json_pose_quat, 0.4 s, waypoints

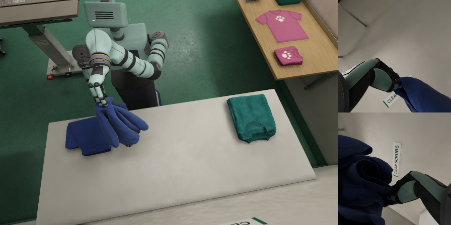R 604 26 350, -21 77 61, 98 17 13, 0, tips 14 30 105, 19 41 105, 3 38 105. L 575 -6 693, 70 0 -71, -71 0 -70, 0, tips 13 -29 105, 18 -41 105, 3 -41 107. Base. Camera 823 171 1147, -37 6 -93, 16 99 0
{"right": {"position": [0.604, 0.026, 0.350], "rotation": [0.665, -0.238, -0.375, -0.601], "gripper": 0.000, "thumb": [0.014, 0.030, 0.105], "index": [0.019, 0.041, 0.105], "middle": [0.003, 0.038, 0.105]}, "left": {"position": [0.575, -0.006, 0.693], "rotation": [0.268, -0.656, 0.653, -0.269], "gripper": 0.000, "thumb": [0.013, -0.029, 0.105], "index": [0.018, -0.041, 0.105], "middle": [0.003, -0.041, 0.107]}, "base": [0.000, 0.000, 0.000]}

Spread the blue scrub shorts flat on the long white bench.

{"right": {"position": [0.606, -0.004, 0.353], "rotation": [0.632, -0.317, -0.442, -0.552], "thumb": [0.019, 0.071, 0.079], "index": [0.013, 0.013, 0.087], "middle": [0.005, 0.025, 0.097]}, "left": {"position": [0.575, 0.016, 0.686], "rotation": [0.264, -0.658, 0.654, -0.263], "thumb": [0.018, -0.070, 0.080], "index": [0.014, -0.014, 0.088], "middle": [0.005, -0.024, 0.096]}}
